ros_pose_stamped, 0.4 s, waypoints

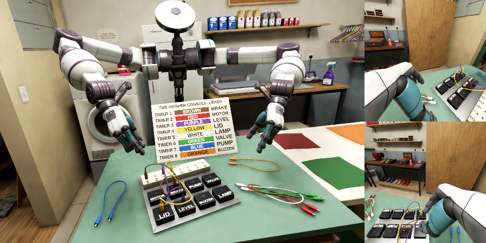R 811 -222 220, 0 50 -87, 100 -1 -1, 14, tips 21 34 153, 23 82 155, 9 54 92. L 780 214 174, -5 -55 -83, -99 10 -1, 66, tips 22 2 153, 22 -116 156, 9 -55 93. Base. Camera 1442 -127 536, -93 8 -35, 11 99 -7
right_pose: {position: {x: 0.8109, y: -0.2216, z: 0.2198}, orientation: {x: -0.686, y: -0.680, z: -0.182, w: 0.185}}
right_gripper: {position: 0.0138}
right_thumb: {thumb_x: 0.0214, thumb_y: 0.0342, thumb_z: 0.1533}
right_index: {index_x: 0.0228, index_y: 0.0824, index_z: 0.1549}
right_middle: {middle_x: 0.0087, middle_y: 0.0543, middle_z: 0.0925}
left_pose: {position: {x: 0.7797, y: 0.2139, z: 0.1737}, orientation: {x: 0.639, y: -0.713, z: 0.197, w: 0.209}}
left_gripper: {position: 0.0663}
left_thumb: {thumb_x: 0.0216, thumb_y: 0.0015, thumb_z: 0.1531}
left_index: {index_x: 0.0216, index_y: -0.1157, index_z: 0.1562}
left_middle: {middle_x: 0.0086, middle_y: -0.0547, middle_z: 0.0929}
base: {forward: 0.0000, left: 0.0000, turn_left: 0.000}

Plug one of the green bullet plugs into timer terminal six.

right_pose: {position: {x: 0.8111, y: -0.2215, z: 0.2195}, orientation: {x: -0.686, y: -0.680, z: -0.183, w: 0.185}}
right_thumb: {thumb_x: 0.0212, thumb_y: 0.0343, thumb_z: 0.1533}
right_index: {index_x: 0.0226, index_y: 0.0826, index_z: 0.1548}
right_middle: {middle_x: 0.0086, middle_y: 0.0544, middle_z: 0.0926}
left_pose: {position: {x: 0.8072, y: 0.2448, z: 0.1692}, orientation: {x: 0.630, y: -0.738, z: 0.160, w: 0.179}}
left_gripper: {position: 0.0462}
left_thumb: {thumb_x: 0.0221, thumb_y: -0.0143, thumb_z: 0.1484}
left_index: {index_x: 0.0217, index_y: -0.1038, index_z: 0.1528}
left_middle: {middle_x: 0.0086, middle_y: -0.0547, middle_z: 0.0925}
